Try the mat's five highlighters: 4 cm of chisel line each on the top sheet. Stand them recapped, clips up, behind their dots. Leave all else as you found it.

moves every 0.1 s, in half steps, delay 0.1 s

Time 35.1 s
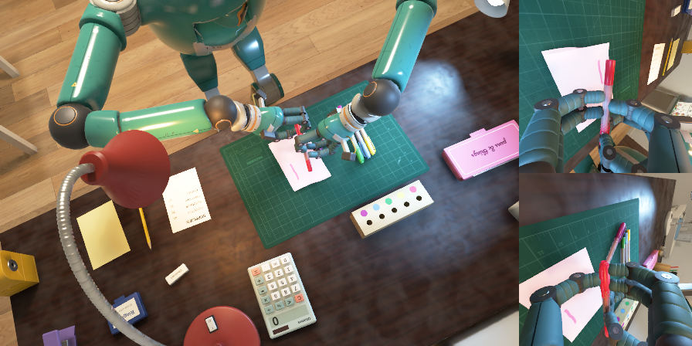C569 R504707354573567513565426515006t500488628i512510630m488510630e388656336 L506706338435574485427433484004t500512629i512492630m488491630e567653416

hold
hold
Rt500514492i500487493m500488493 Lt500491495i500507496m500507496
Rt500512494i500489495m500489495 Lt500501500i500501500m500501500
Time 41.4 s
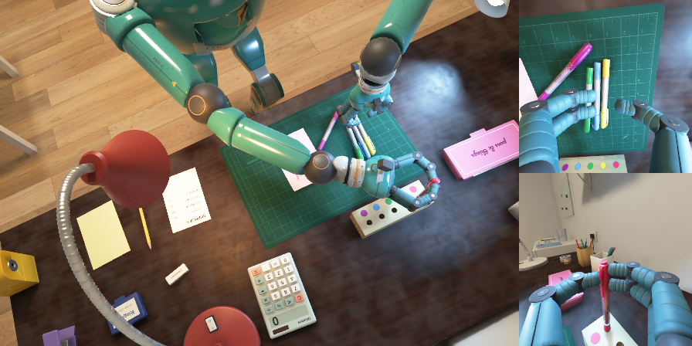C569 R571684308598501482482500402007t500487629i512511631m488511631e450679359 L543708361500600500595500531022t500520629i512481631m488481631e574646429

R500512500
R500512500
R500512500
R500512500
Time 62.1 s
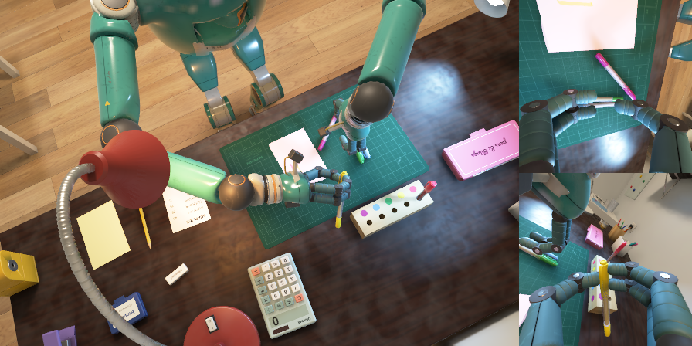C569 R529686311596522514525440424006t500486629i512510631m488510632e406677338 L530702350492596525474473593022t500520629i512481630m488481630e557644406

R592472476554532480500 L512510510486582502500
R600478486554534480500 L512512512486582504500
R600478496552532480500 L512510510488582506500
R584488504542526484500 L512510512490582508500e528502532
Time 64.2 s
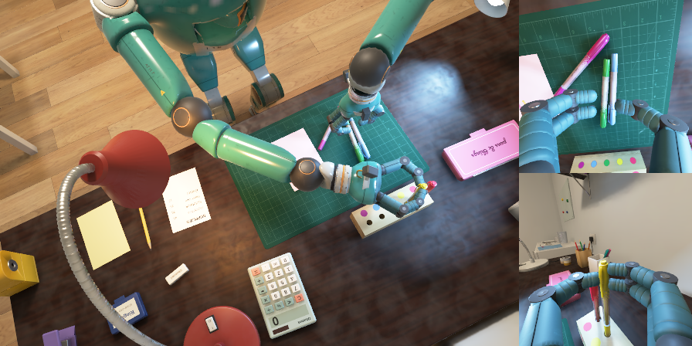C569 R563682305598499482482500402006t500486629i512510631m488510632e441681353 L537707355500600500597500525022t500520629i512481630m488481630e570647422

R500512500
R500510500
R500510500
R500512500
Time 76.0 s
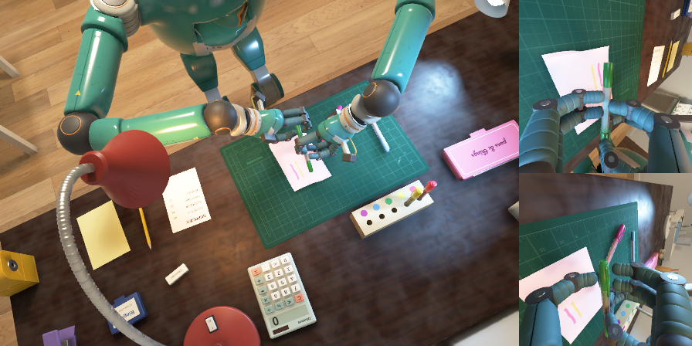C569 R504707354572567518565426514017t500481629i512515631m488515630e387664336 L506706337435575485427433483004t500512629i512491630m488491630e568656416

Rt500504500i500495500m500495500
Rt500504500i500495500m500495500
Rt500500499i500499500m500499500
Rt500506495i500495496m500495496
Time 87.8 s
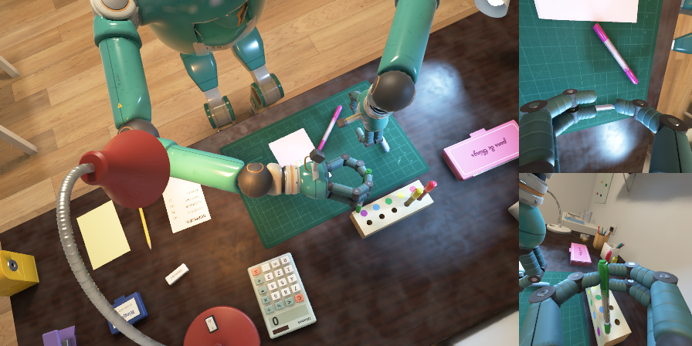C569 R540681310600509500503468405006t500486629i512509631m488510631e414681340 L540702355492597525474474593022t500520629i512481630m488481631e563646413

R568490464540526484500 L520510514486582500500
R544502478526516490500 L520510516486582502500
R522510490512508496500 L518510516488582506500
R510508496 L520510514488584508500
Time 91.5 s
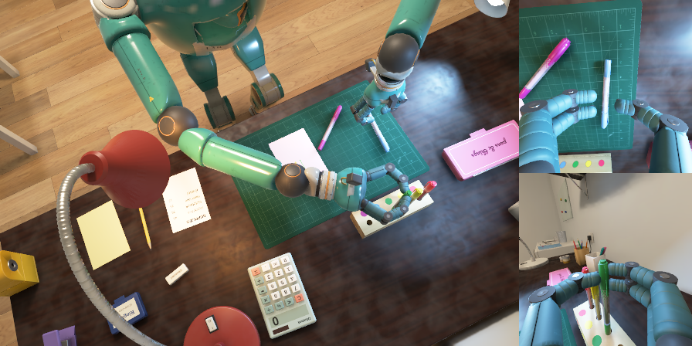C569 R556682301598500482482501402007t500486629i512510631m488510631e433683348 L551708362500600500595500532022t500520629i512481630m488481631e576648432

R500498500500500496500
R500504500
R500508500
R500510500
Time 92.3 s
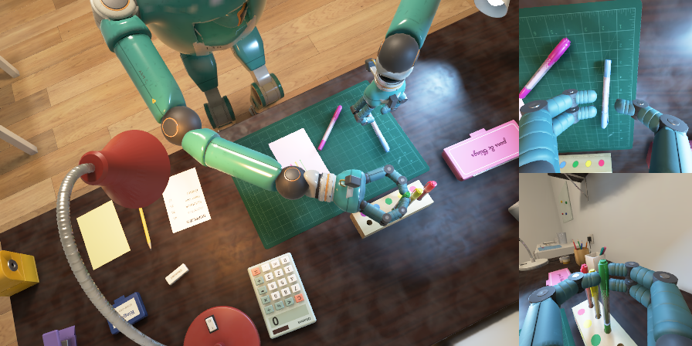C569 R556684301598498482482502402007t500486629i512510631m488510631e434686350 L551708362500600500595500532022t500520629i512481630m488481631e576648432

R500512500
R500512500
R500512500
R500510500
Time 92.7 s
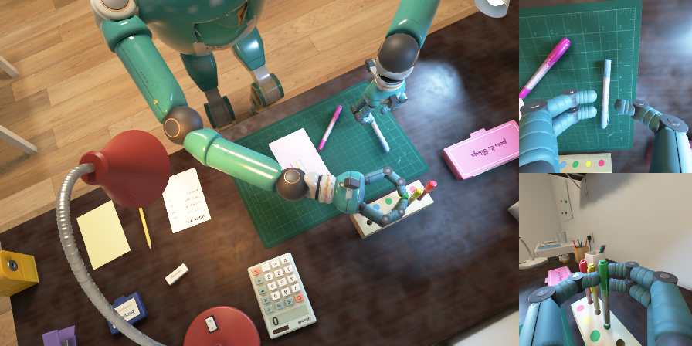C569 R555687301598498482482502402007t500486629i512510631m488510631e434688351 L551708362500600500595500532022t500520629i512481630m488481631e576648432

R500510500
R500510500
R500512500
R500512500
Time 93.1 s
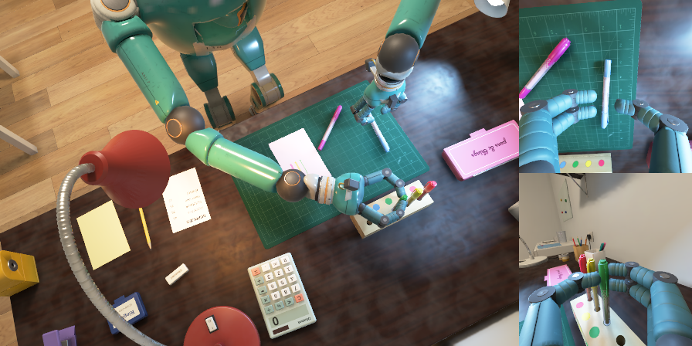C569 R556689301598498482482502402007t500486629i512510631m488510631e435689352 L551708362500600500595500532022t500520629i512481630m488481631e576648432

R500510500
R500504500
hold
hold
Rt500505497i500495498m500496499 L502510500
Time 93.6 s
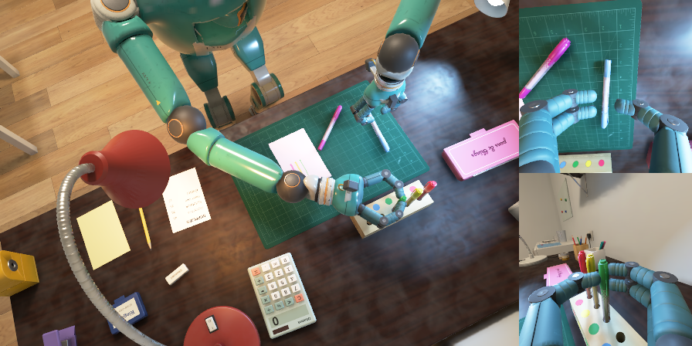C569 R555690301598498482482502402007t500486629i512510631m488510631e436690353 L551708362500600500595500532022t500520629i512481630m488481631e576648432

Rt500501500i500499500m500499500 L502522502
Rt500499500i500501500m500501500 L504534502
Rt500498500i500503500m500502500 L504538500
Rt500497499i500504499m500504499 L504534500
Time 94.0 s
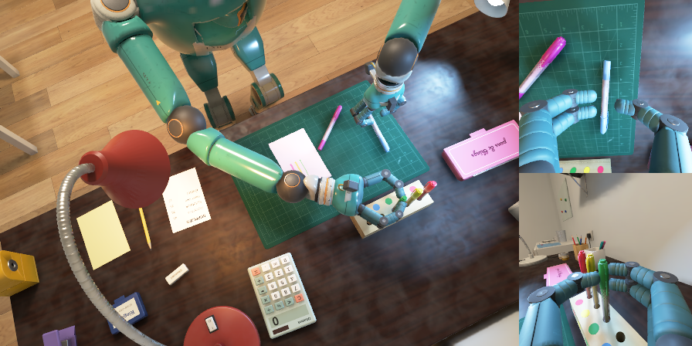C569 R555690301598498482482502402009t500485630i512510632m488511632e435690353 L552712362500600500595500532022t500520629i512481630m488481631e576650433

Rt500494499i500508499m500508499 L502526502
R492500500t500489500i500512499m500512499 L500520500
R484500502t500493501 L500514500
R472500504 L500508500
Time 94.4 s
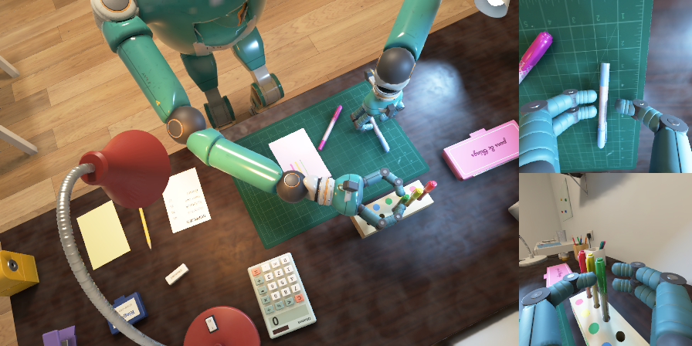C569 R555691301598498482482502402023t500478629i512518631m488518631e435691352 L552718363500600500595500532022t500520629i512481630m488481631e577652433

R464500508
R468502506
R478500504
R488500502t500500499
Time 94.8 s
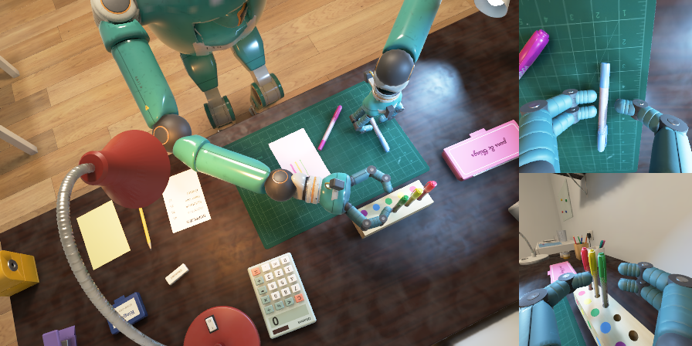C569 R548691302598498482482502402033t500475630i512524631m488524631e425693348 L552719363500600500595500532022t500520629i512481630m488481631e577653433

hold
hold
hold
R490500510490494504500 Lt500495500i500504500m500504500
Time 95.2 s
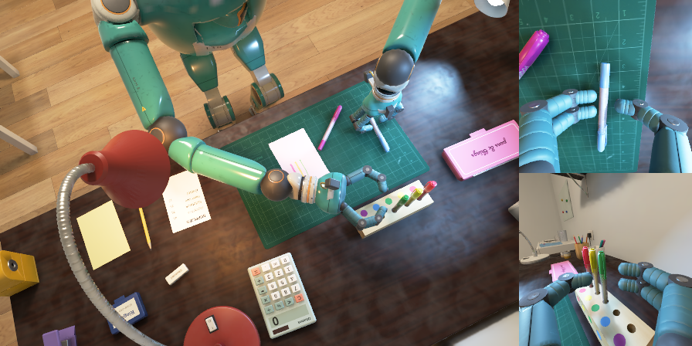C569 R547691303598498482482502402033t500475629i512524631m488524631e423693348 L552719363500600500595500532022t500520629i512481630m488481631e577653433

R478500522478488508500 Lm500505500
R462500536466482512500 Lt500495500i500505500m500505500
R450500548456474516500e436486476 Lt500497500i500505500m500505500
R444504552450472518500e432478476 Lt500497500i500505500m500505500
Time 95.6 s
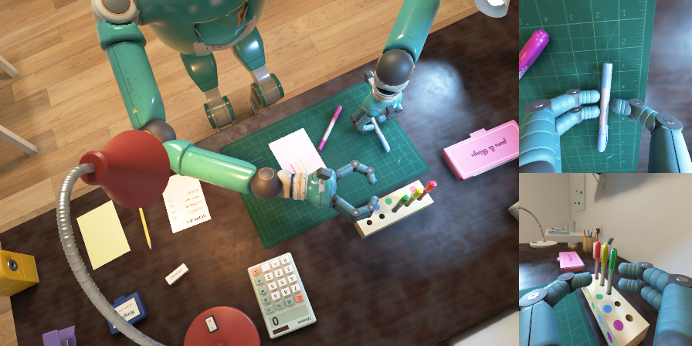C569 R541691309600502492493482402033t500475629i512524631m488524631e417693345 L552719363500600500595500532012t500515629i512485630m488486631e577653433

R442504556446470518500 Lt500497500i500505500m500505500
R442504558446468520500 Lt500501500i500505500m500505500
R442506558446468520500 Lt500498498i500502499m500502498
R442506558446468520500 L500498500t500491494i500506496m500507495
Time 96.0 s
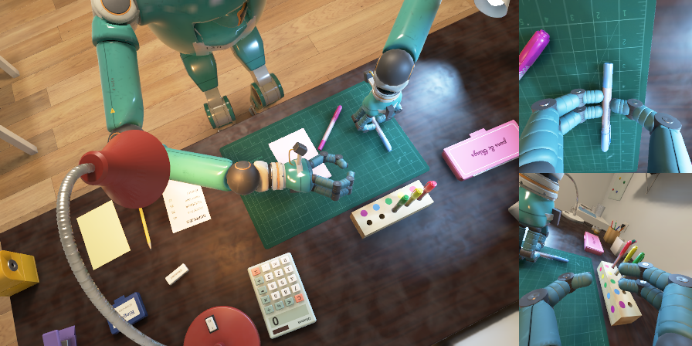C569 R528692321598517510518446418033t500475629i512524631m488524631e402687341 L552719363500600500595500532008t500515630i512490631m488490631e577653433

R442508558446468520500 L500494500t500484489i500510493m500511492
R444508558446470520500e454448488 L500484500t500483489i500512492m500513492
R444512560446470520500e456444490 L500476500i500513493m500514493
R444512560448470520500e462448494 L494466496502490498500m500514492
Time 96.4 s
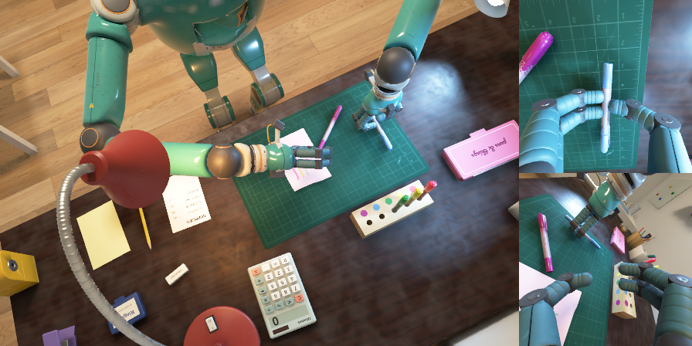C569 R515695334590538520543423453033t500475629i512524631m488524631e391678338 L552717363500600500595500532004t500512628i512490629m488491630e577652433

R444514558448470520500e466454498 L488464492502476494500
R444516558448470520500e470454500 L476472486506456490500i500513492
R448516556452472520500e476454500 L466482482508438488500
R460514544462478516500e486464500 L460488476510428486500
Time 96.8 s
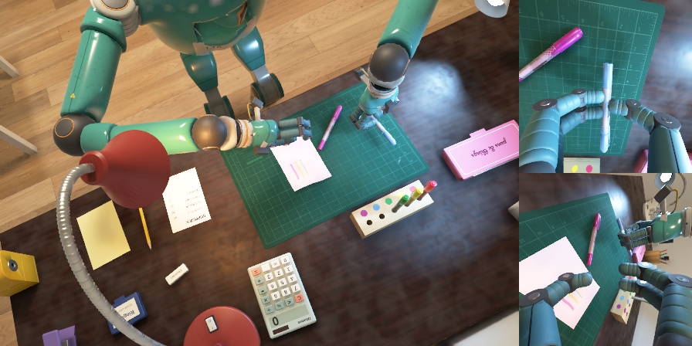C569 R504698346580556521559420491033t500475629i512524631m488524631e382668337 L549710361504600503587495549004t500512628i512491630m488491630e575649429

R472510530474484510500 L458490476514424486500
R486506516486490506500 L458492476516422488500e452492436
L460492474516422490500
L462492474516422494500
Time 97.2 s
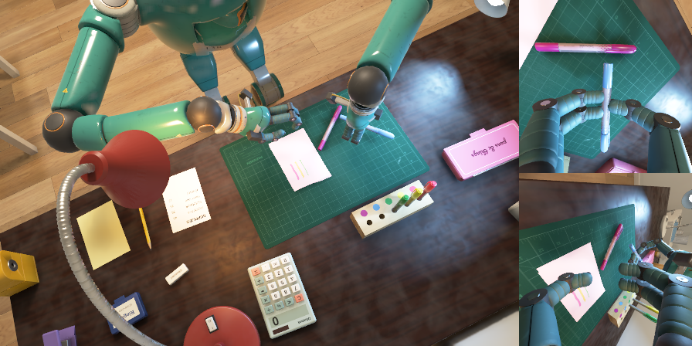C569 R497701353572567517565426516033t500475629i512524631m488524631e380662337 L539708356508598519540480590004t500512628i512491630m488491630e565648415

L462494476518422496500
L462496476518424498500
L460496476518422502500
L462496476516422506500e470510474
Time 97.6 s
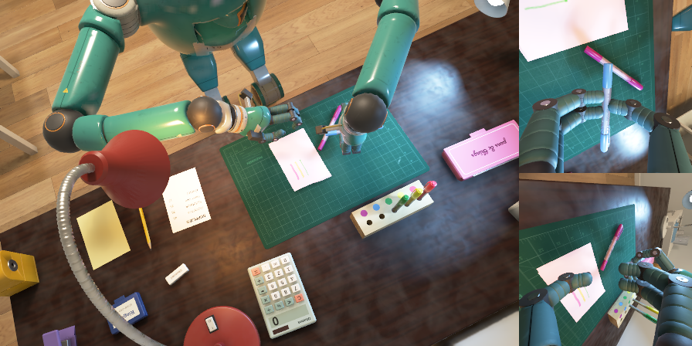C569 R497701352572567517565426516033t500475629i512524631m488524631e380662337 L531706350494594533484466593004t500512628i512491630m488491630e555650404

L462498478516422506500e478512480
L462498478516424508500e490514494
L464500480514422512500e508516504
L464500480510422514500e526514516
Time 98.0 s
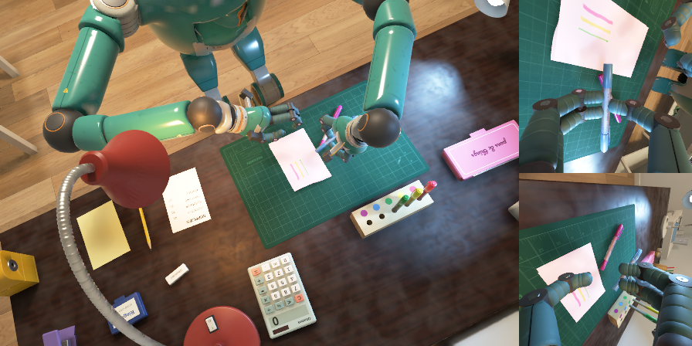C569 R497701352572567517565426516033t500475629i512524631m488524631e380662337 L521706345468589534439454564004t500512628i512491630m488491630e550653400

L464500480508422516500e540512532
L464502482506422518500e550512540
R502502500 L462502484504424518500
R508508502 L462502486502426518500
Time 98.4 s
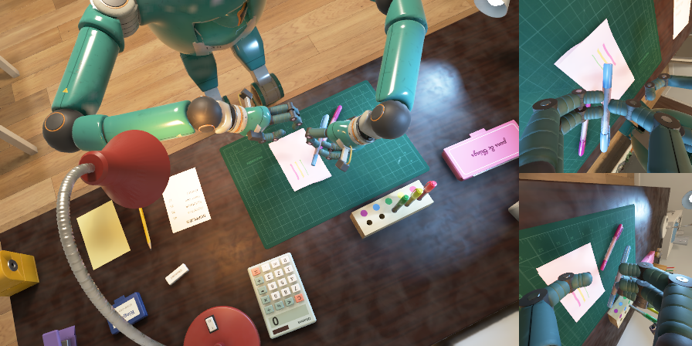C569 R497701352572567517565426516033t500475629i512524631m488524631e380662337 L513706340443581512421442518004t500512628i512491630m488491630e557655405

R514514504 L466500486500434518500
R524522506 L478500490498454512500
R530528508 L488500494498474506500
R526524506 L494500498500488504500
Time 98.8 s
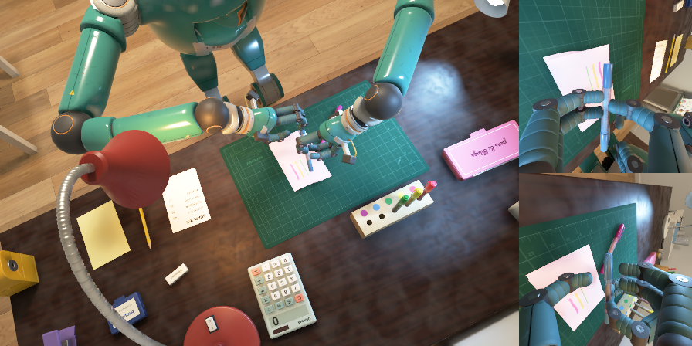C569 R501705353572567517565426516033t500475629i512524631m488524631e383664337 L507706337435575487426434485004t500512628i512491630m488491630e567657415

R516516504
R508508502
hold
Lt500485490i500514491
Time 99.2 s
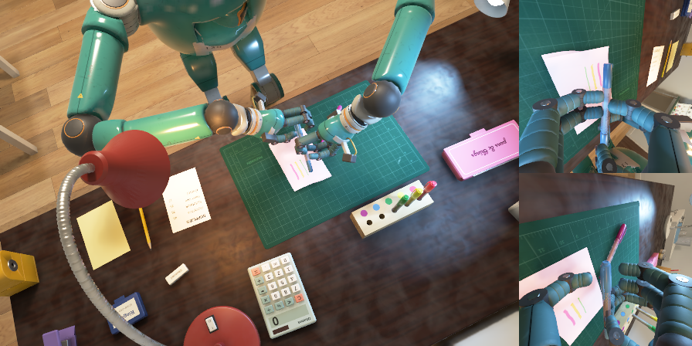C569 R504708354572567517565426516033t500475629i512524631m488524631e388667336 L506706337435574485428433483004t500512628i512491630m488491630e568657417

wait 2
R500498500t500505500i500495500m500495500
R498496500502500500500
R498494500i500495500m500495500
R498494500502500500500t500503500i500495500m500495500
R500496502502500500500i500495500m500495500
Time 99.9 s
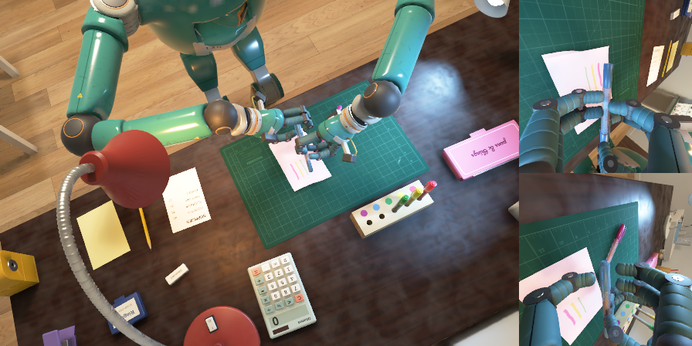C569 R504707354572567518565426515024t500479629i512520631m488520631e387667336 L506706337435574485428433483004t500512628i512491630m488491630e568657417

Rt500502500i500495500m500495500
Rt500503500i500495500m500495500
Rt500504500i500495500m500495500
R500498500t500504500i500495500m500495500
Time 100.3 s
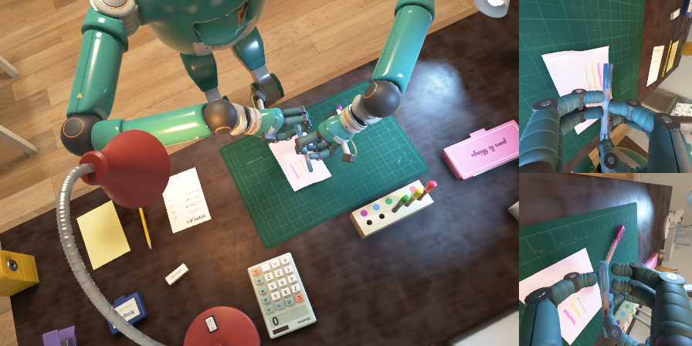C569 R504706355572567518565425514016t500482629i512514631m488514631e387667336 L506706337435574485428433483004t500512628i512491630m488491630e568657417

Rt500504500i500495500m500495500
Rt500499500i500498500m500498500
Rt500506496i500495497m500495497
Rt500513491i500490493m500491493
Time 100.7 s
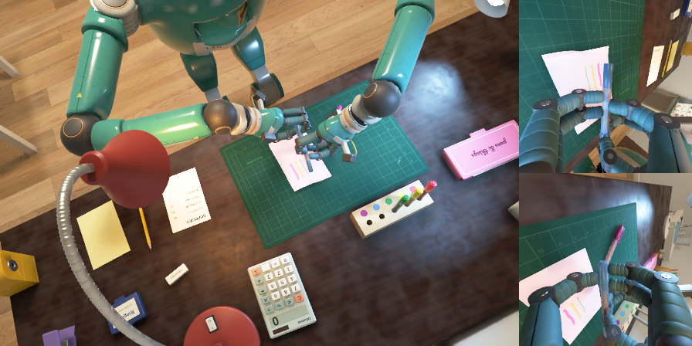C569 R504706355572567518565425514010t500484630i512510631m488510631e387666336 L506706337435574485428433483004t500512628i512491630m488491630e568657417

Rt500518488i500487491m500487491 L500500498
Rt500516490 L502502494
Rt500516490i500486492m500486493 L502502488
R500500502 L506500476
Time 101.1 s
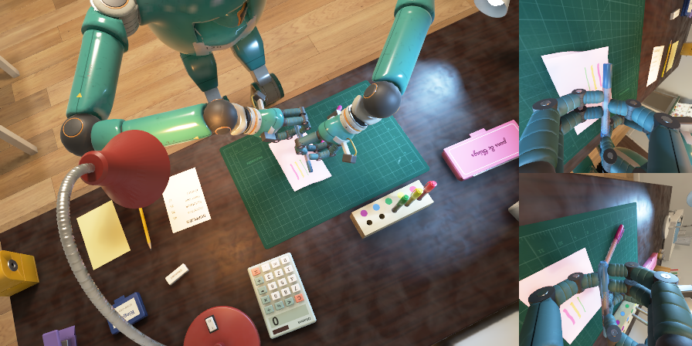C569 R504706354572567518565425514006t500486628i512509630m488509629e387666336 L506706337435574485428433483004t500512628i512491630m488491630e567657416

Rm500487493 L510500466
L508500462498500500500
R500504500 L508500460494500500500e478500474
R504510500 L504500466484504498500
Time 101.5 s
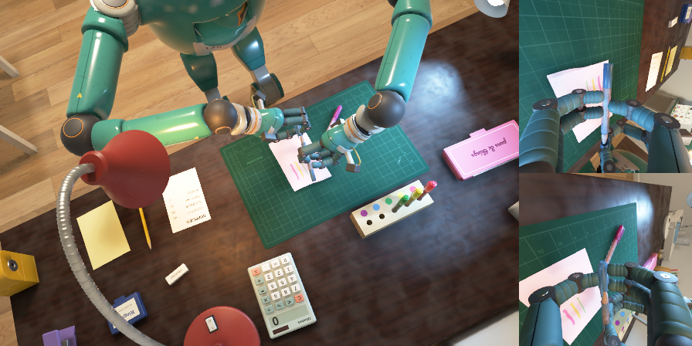C569 R504706355572567518565425514006t500486628i512509630m488509630e387666336 L508706330435574484428433483004t500512628i512491630m488491630e564659412

R508516502 L500500476470508496500
R510520504498500500500 L498500488460510496500
R510522504 L496500494454512498500
R508524504 L492502498450512498500
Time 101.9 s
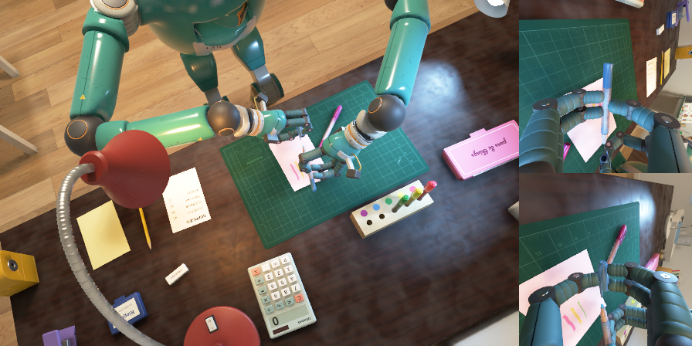C569 R505709355572567518565425515006t500486628i512509630m488509630e389668336 L508706324435571473426433501004t500512628i512491630m488491630e564660412

R508522504498500500500e510506500 L492504500450512498500
R504518502e506502500 L494504502454512498500
R502510500m500486491 L496504504460510498500t500485491i500515490
R500508498 L496508504470508498500
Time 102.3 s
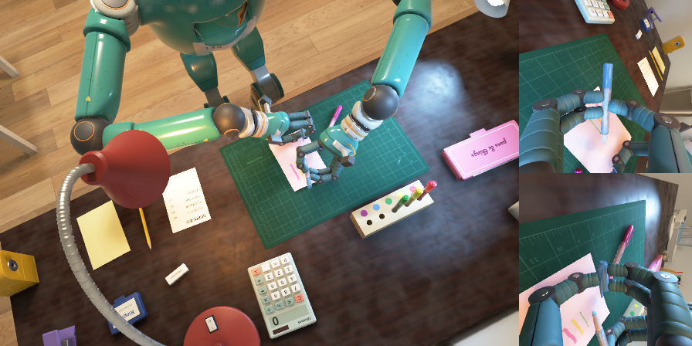C569 R507714356572567517565426516006t500486628i512509630m488509630e391670337 L507706324433560456426441531004t500512628i512491630m488491630e570666420

L498512502484504500500
L500510500494502500500
R500506500 L500506500
L500504500
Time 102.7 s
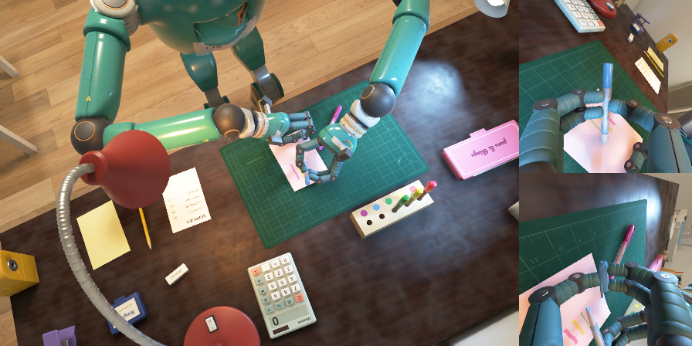C569 R507714356572567517565426516005t500487628i512509630m488509630e391670337 L506708324432554450427447542004t500512629i512491630m488491630e571671423

L500504500
hold
hold
L502502496
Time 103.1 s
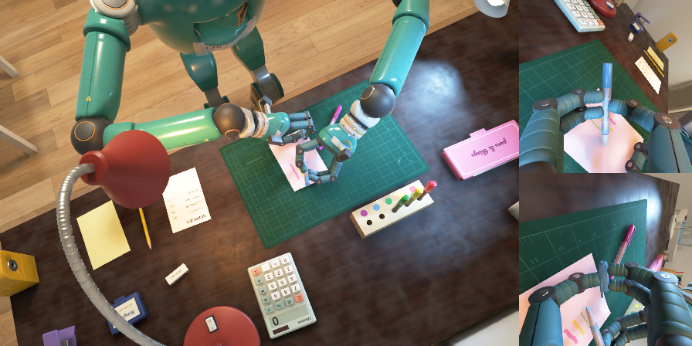C569 R507714356572567517565426516005t500487628i512509630m488509630e391670337 L506708324432554450427447542004t500512629i512491630m488491630e571671423

L504500492
L506498488
L508498482
L508500478
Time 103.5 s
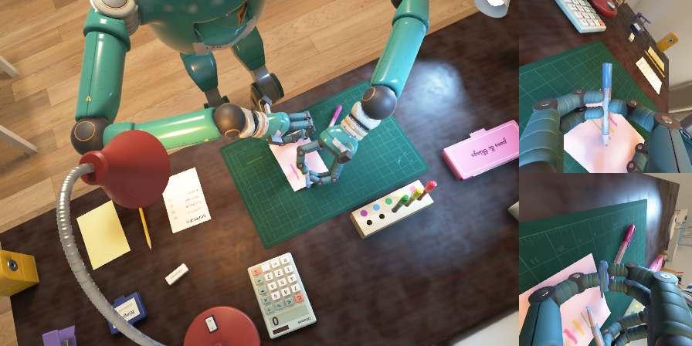C569 R507714356572567517565426516005t500487628i512509630m488509630e391670337 L507708323432554450427447542004t500512629i512491630m488491630e571672422

L508502480e492498488
L510502480
L510500478
L510500478
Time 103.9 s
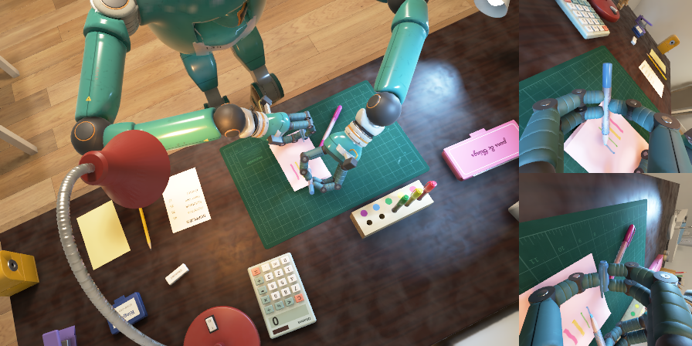C569 R507714356572567517565426516005t500487628i512509630m488509630e391670337 L509708319432554450427447542004t500512629i512491630m488491630e569672419

L510500480
L508502484
R500504500 L506500486
L502496492500498500500
